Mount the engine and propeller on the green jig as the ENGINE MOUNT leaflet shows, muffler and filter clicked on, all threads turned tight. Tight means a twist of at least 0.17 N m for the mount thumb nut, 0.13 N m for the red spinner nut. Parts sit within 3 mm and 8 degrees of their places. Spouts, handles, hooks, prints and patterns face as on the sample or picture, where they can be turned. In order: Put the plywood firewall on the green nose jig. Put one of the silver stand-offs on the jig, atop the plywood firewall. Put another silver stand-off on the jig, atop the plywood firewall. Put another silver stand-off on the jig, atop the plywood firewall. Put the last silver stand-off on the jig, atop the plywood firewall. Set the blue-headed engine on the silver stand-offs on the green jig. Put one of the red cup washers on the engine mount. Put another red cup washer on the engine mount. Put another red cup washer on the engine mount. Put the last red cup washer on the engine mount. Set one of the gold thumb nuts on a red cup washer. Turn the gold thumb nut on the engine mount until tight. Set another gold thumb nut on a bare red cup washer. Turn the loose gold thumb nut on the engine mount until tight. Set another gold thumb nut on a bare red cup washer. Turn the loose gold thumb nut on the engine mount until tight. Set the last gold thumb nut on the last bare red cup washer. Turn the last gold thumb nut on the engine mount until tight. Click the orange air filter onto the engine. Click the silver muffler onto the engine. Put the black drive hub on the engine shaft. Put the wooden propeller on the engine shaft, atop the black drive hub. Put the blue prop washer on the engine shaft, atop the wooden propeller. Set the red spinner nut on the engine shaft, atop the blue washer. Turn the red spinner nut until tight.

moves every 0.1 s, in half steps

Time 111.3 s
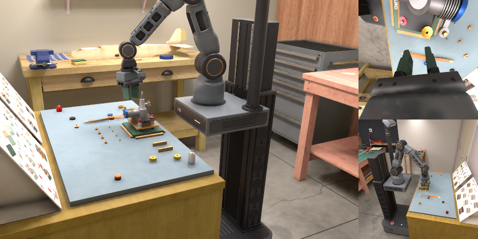C520 R454605599506600495439499421031e512500621

R489518503504426507500
R487524502504428507500
R486534497502434507500
R489538497500450506500
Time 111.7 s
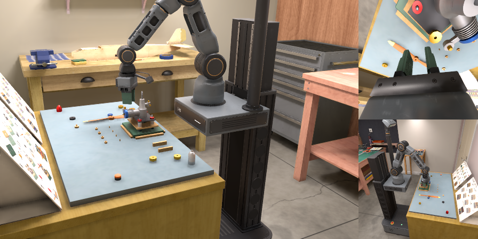C520 R451611599502600499488499401031e507501619

R494534497501470504500
R500522494501486501500
R503510489500496500500
R514502488
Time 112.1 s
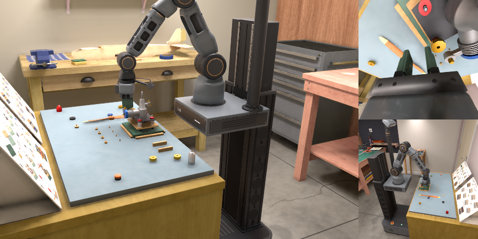C520 R450616598501600500503500400031e504503617

R534500494
R549500495
R554500496
R537500499
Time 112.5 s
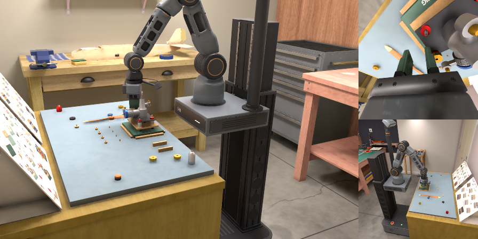C520 R459616598500600500502500400030e509501618

R511498505
R473498508
R436500505
R438502498
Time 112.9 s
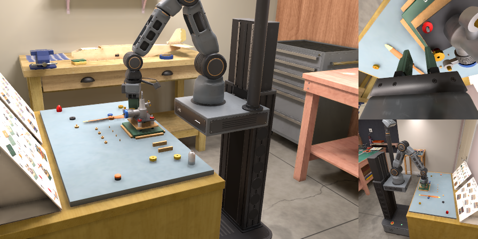C520 R454616599501600500503500400031e506502618

R470500491
R508498489
R534500494
R548500496
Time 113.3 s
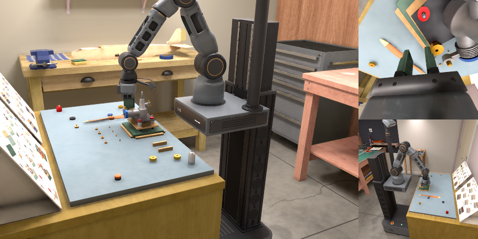C520 R453616598501600500502500400030e506502618

R555500495
R540500499
R513500504
R475500506
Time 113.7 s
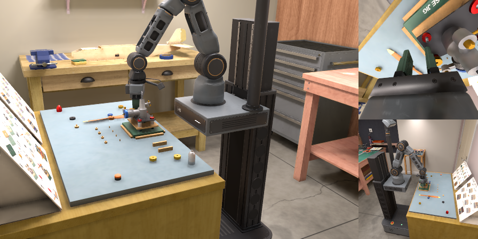C520 R460616599501600500502500400031e510500619

R436498505
R438500498
R472500489
R510500490
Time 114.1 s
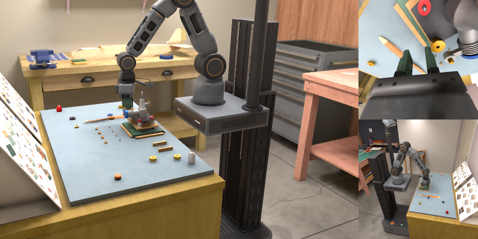C520 R450616598501600500502500400031e504503617

R535500495
R551500496
R554500496
R537500499
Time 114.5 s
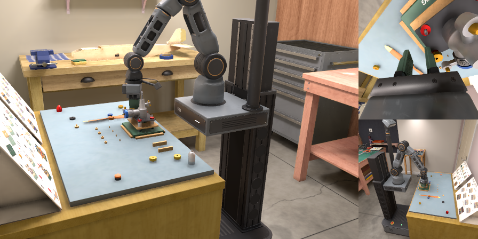C520 R459616598501600500502500400030e509501618

R511500505
R476500508
R438500507
R438500498
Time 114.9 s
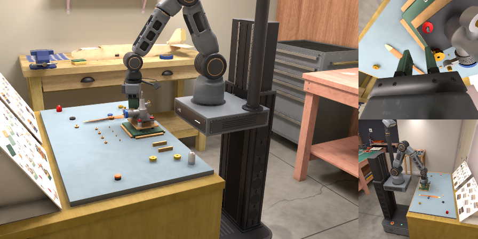C520 R454616599501600500502500400031e506502618

R472500489
R508498489
R534500494
R549500495
